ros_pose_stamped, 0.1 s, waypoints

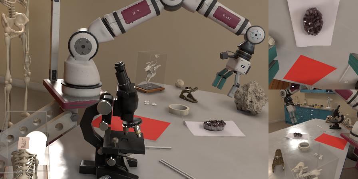R 766 -302 162, -35 11 -93, -29 -96 -1, 115. Camera -160 -1308 496, 45 85 -26, 89 -44 9
pose: {position: {x: 0.7664, y: -0.3019, z: 0.1617}, orientation: {x: -0.972, y: 0.142, z: 0.183, w: 0.030}}
gripper: {position: 0.1151}

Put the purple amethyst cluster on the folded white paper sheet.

pose: {position: {x: 0.7665, y: -0.3020, z: 0.1932}, orientation: {x: -0.973, y: 0.137, z: 0.185, w: 0.031}}
gripper: {position: 0.1154}
